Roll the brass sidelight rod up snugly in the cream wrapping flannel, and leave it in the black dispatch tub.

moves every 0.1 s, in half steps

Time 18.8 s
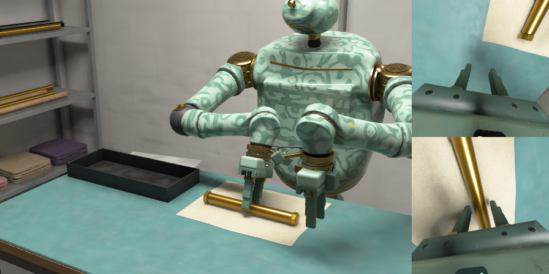C518 R528647555482594471451466420043e485605619 L560631507500600500552500585040e623595538

R506440519e489464494 L498498504
R485440512505500496500 L485502512
R457462500513500493500 L468508522
R423486487519500490500 L452514531
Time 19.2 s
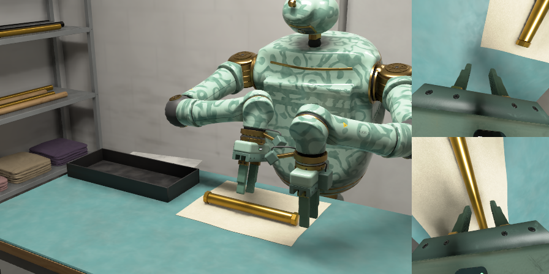C518 R523637557485596476450472418043e481599619 L556632510500600500552500585040e621595538

R406500478523500487497 L442516537
R396506475524500485500 L436516541
R399508474523500487500 L437516542
R407512476520500488500 L445520536
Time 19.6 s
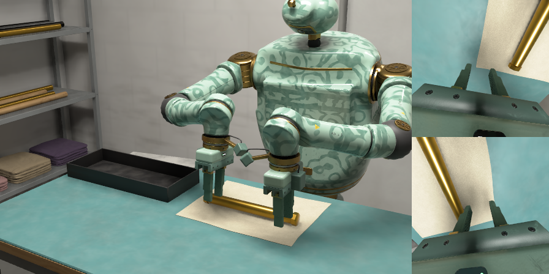C518 R502639551496600493448492415040e478597621 L543636518500600500552500585040e611596541

R424520481516500490500 L455526530
R452534488510500494500 L471538521
R476544494 L485544510
R492532498501500503500 L497532505
